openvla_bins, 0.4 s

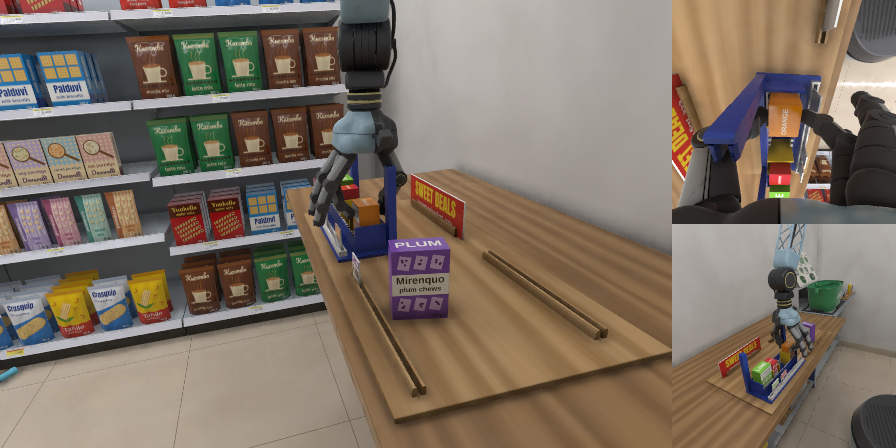R 56 -35 718, 4 93 36, -97 11 -20, 41, tips 0 -33 176, 30 95 176, 0 31 178, -30 95 176. Camera 1126, -7 -93 -36

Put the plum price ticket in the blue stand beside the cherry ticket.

128 124 126 128 128 128 81 128 127 128 128 146 117 128 129 128 128 147 116
